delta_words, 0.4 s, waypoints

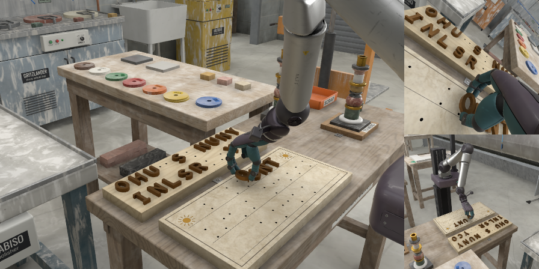R 114 535 905, -1 100 0, -74 -1 67, 38, tips 16 18 124, 24 72 125, 6 72 125, -10 43 56, -22 42 51. Base. Camera 601, 0 43 90, 100 -1 0

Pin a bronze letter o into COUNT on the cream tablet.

R right 1 down 3 tipright 1 close 15t501512498i499494499m500495498r500499501l501499501 B500500500
